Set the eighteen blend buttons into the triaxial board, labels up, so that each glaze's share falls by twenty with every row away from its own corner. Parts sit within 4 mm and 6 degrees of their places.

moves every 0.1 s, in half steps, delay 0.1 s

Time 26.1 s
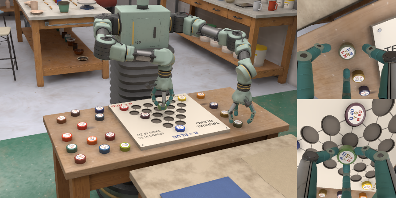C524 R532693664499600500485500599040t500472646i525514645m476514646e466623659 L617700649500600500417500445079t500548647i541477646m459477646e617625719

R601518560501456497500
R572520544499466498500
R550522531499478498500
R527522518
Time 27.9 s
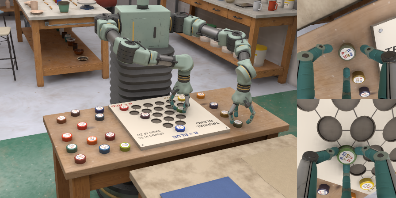C524 R551702675500600500458500591042t500471646i526515646m475515646e482628665 L617703649500600500417500445062t500539647i534481647m466481647e616627718

R496488502t500496500i503501500m497501500 Lt500497500i498501500m502501500
R496476502t500492500i507504500m492504500 L496500502500500500500t500494498i493504498m507504498
R487466500t500484500i514508500m485509500 Lt500496500i497502500m503502500
R472460499500502500500 L497496504i496502500m504502500
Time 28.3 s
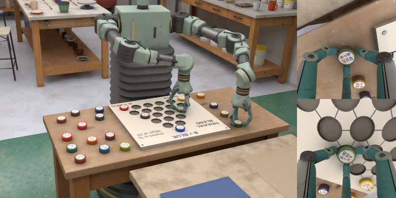C524 R550702675500600500458500591051t500466646i529517646m471516646e482628665 L617705649500600500417500445047t500531646i528484646m472484646e616628718

R448460495500504500500i508505500m492505500 L497486504t500501500i499500500m501500500
R422464493500506500500 L497478504t500494498i491505497m508505497
R391470489500510500500 L488464504500494500500t500488495i484509493m515509493
R365474487500512500500 L475454508500488500500t500485495i482511492m518510492
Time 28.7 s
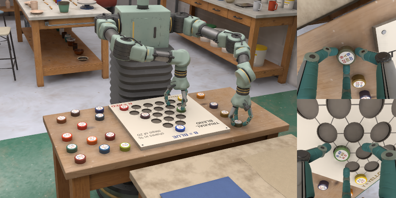C524 R543695674500600500460500592078t500453646i541524646m459523646e472623661 L617704649500600500417500445042t500529646i525486646m475486646e617627718

R343480484500514500500 L451448514500476500500
R329484483500514500500 L426446518500464500500e507484505
R322488482500514500500 L398450525500450500500t500487495
R320492483500514500500 L376454530500438500500
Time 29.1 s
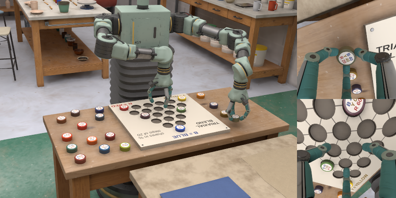C524 R522693672500600499466501594078t500453646i541524646m459524646e454621657 L611698650500600500423500436040t500528646i524486646m476486646e618623720

R320492483501514502500 L356464534500428500500
R320494483501516502500 L344476538500420500500
R320496483501516502500 L336486540500416500500
R319498481500516500500 L334494541500414500500
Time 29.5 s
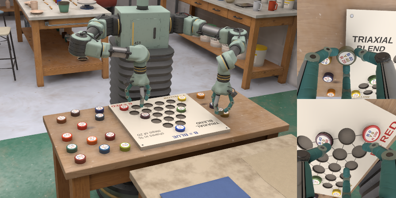C524 R491692668500600500475501597078t500453646i541524646m459524646e418619661 L588692656500600500455500411040t500528646i524486646m476486646e617623719

R322500482500514500500 L334498541501414502500
R322502482500514500500 L336502540501414502500
R322504482501514502500 L342508539501418502500
R323506484501516502500 L350510537500422500500
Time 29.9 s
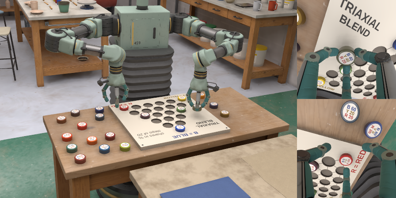C524 R462692665501600500482501598078t500453646i541524646m459524646e390619675 L562692662500600500499500400040t500528646i524486646m476486646e610628711

R327510483501516502500 L369516534500430500500
R339516484500514500500 L390518527500442500500
R359522488498512501500e419504596 L421520521501456502500
R383528491499510503500 L447522514501470502500e462538484
